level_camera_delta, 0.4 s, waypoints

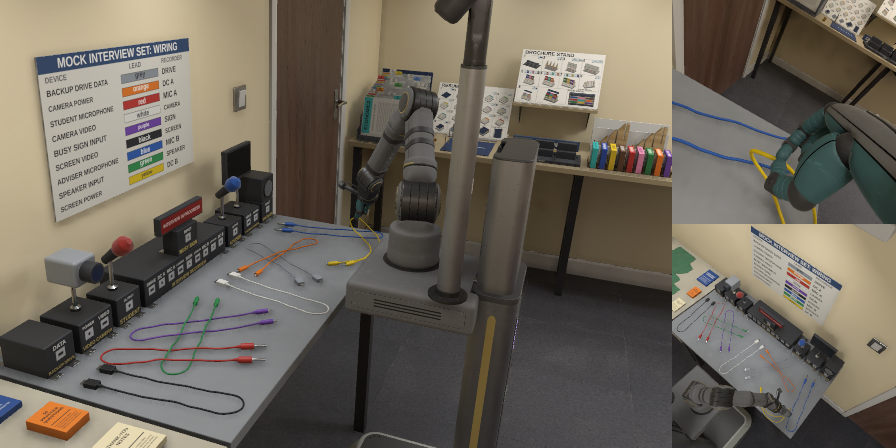R 99 728 1934, -30 95 12, 41 1 91, 0, tips 15 31 91, 16 42 92, 6 37 53. Base. Camera 806, 1 36 93, 100 -4 0

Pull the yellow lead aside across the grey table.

R523551563502494502501t501508496i502493495m500500501 B500500500
